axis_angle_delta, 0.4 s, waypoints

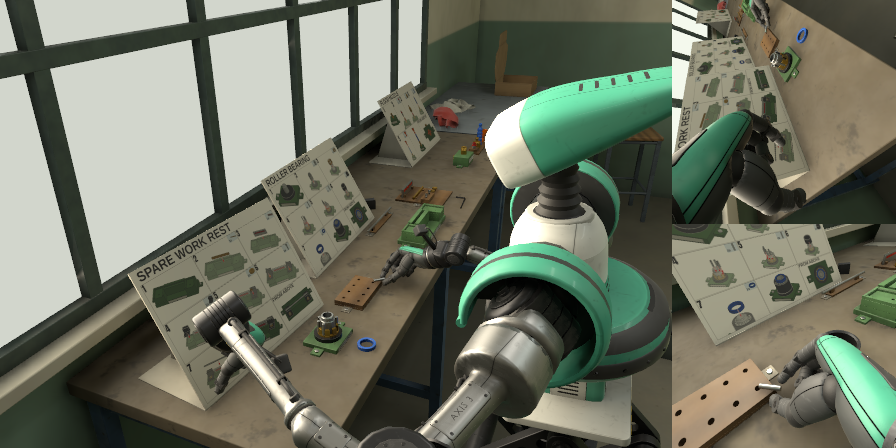R 448 -316 23, 60 38 -70, 58 -82 5, 6, tips 15 31 124, 16 62 125, 6 44 74, -10 40 66, -22 39 60. L 496 283 147, 42 6 -91, -2 100 6, 39, tips 15 -10 125, 15 -83 126, 6 -44 74, -10 -40 66, -22 -39 59. Base. Camera -14 896 782, 40 -81 -42, -90 -43 -3

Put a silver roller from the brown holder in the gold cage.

right gripper: 0.0; thumb: 0.0 0.6 0.0; index: 0.0 -0.6 0.0; middle: 0.0 0.0 -0.1; ring: 0.0 0.0 0.0; little: 0.0 0.0 -0.1
left position: 0.0 0.0 0.0; gripper: 3.9; thumb: 0.0 0.0 0.0; index: 0.0 -0.1 0.0; middle: 0.0 0.0 0.0; ring: 0.0 0.0 -0.1; little: 0.1 0.0 -0.1
base: 0.0 0.0 0.0
